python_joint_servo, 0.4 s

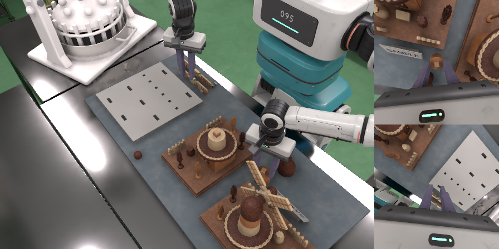R joints 107 52 -99 120 -78 89 39, 379 -199 181, -1 1 -100, 48 -88 -1, 23. L joints 93 49 -104 115 -94 78 -95, 404 202 69, 0 0 -100, 31 -95 0, 41. Torso joints 360. Base. Camera 910 545 997, -36 -53 -77, -78 62 -6
right.servo_j([1.867, 0.899, -1.722, 2.102, -1.364, 1.546, 0.685])
right.gripper.move(0.023)
left.servo_j([1.617, 0.856, -1.818, 2.010, -1.635, 1.365, -1.664])
left.gripper.move(0.041)
torso.move(0.360)
base.move(0.000, 0.000, 0.000)

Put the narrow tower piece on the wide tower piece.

left.gripper.move(0.012)
